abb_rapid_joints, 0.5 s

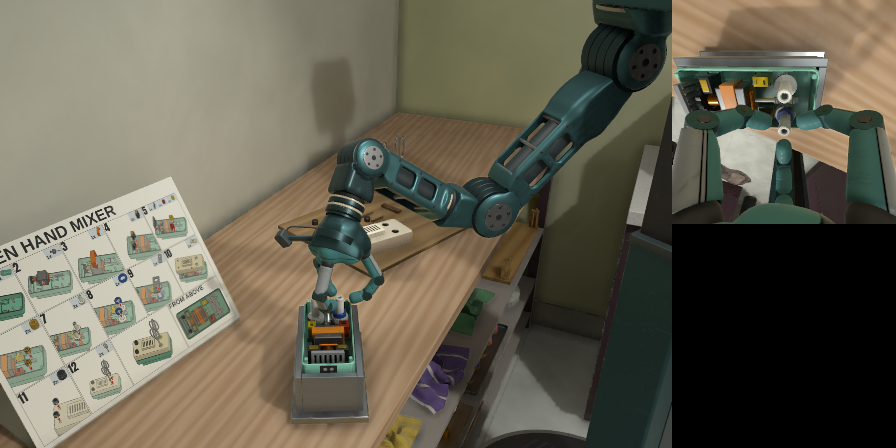R joints -73 37 87 28 -91 145, 177 523 119, -2 4 -100, 47 -88 -5, 32, tips 0 -24 136, 21 12 136, -21 12 136. Torso joints 665. Base. Camera -552 998 702, 75 -49 -45, -55 -84 -1
MoveAbsJ [-73.3,37.2,87.0,28.4,-90.7,144.6], vmax, fine, tool0;
g_MoveTo 31.9;
Set_thumb [0.0,-24.3,136.5];
Set_index [21.3,12.3,136.2];
Set_middle [-20.8,12.0,136.0];
Set_torso [664.8];
Set_base [0.0,0.0,0.0];

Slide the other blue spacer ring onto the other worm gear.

MoveAbsJ [-66.9,42.4,82.4,41.5,-108.0,120.9], vmax, fine, tool0;
g_MoveTo 32.7;
Set_thumb [0.0,-24.5,136.4];
Set_index [21.7,12.8,136.2];
Set_middle [-21.1,12.5,135.9];
